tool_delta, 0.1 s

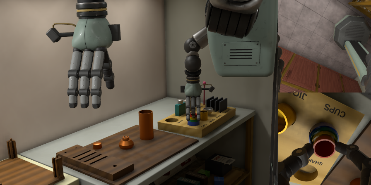R 228 505 1602, 0 100 -3, -15 -3 -99, 29, tips 0 -25 145, 23 87 141, 0 22 146, -23 85 143. L -92 167 717, 0 100 0, 24 0 97, 126, tips 0 76 145, 23 -74 147, 0 -74 147, -23 -74 147. Base. Camera 599, -1 24 97, 100 5 0

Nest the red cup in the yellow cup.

R500499501500500500485t500508498i500502499m500489496r500503498 L500500500 B500500500
